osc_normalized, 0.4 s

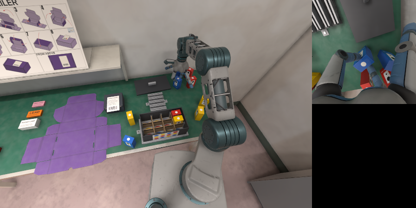R 689 88 89, 0 0 -100, 73 -68 0, 30, tips 0 -24 157, 124 0 138, 0 25 157, -124 0 139. Base. Head 6 56. Camera 11 171 743, 56 6 -83, 11 -99 0

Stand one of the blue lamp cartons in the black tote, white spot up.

[0.004, 0.000, 0.013, 0.000, 0.000, 0.000, 0.84, 0.000, 0.046, -0.023, -0.057, 0.000, 0.042, 0.000, -0.057, -0.031, 0.057, 0.000, 0.042, 0.000, 0.000, 0.000, 0.000, 0.000]
